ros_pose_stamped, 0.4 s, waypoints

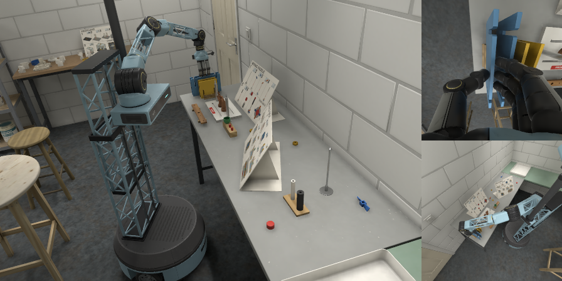R 215 832 148, 6 -14 -99, 45 -88 15, 8, tips 0 -17 176, 30 14 178, 0 14 178, -30 14 178. Base. Camera 855 -1483 1034, -23 82 -52, 97 21 -11
pose: {position: {x: 0.2153, y: 0.8322, z: 0.1481}, orientation: {x: 0.969, y: 0.234, z: 0.016, w: 0.075}}
gripper: {position: 0.0078}
thumb: {thumb_x: 0.0000, thumb_y: -0.0166, thumb_z: 0.1760}
index: {index_x: 0.0303, index_y: 0.0144, index_z: 0.1782}
middle: {middle_x: 0.0000, middle_y: 0.0145, middle_z: 0.1782}
ring: {ring_x: -0.0303, ring_y: 0.0143, ring_z: 0.1783}
base: {forward: 0.0000, left: 0.0000, turn_left: 0.000}

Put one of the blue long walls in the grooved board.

pose: {position: {x: 0.2163, y: 0.8309, z: 0.1433}, orientation: {x: 0.969, y: 0.234, z: 0.016, w: 0.074}}
gripper: {position: 0.0000}
thumb: {thumb_x: 0.0000, thumb_y: -0.0075, thumb_z: 0.1723}
index: {index_x: 0.0303, index_y: 0.0090, index_z: 0.1765}
middle: {middle_x: 0.0000, middle_y: 0.0094, middle_z: 0.1765}
ring: {ring_x: -0.0303, ring_y: 0.0087, ring_z: 0.1767}
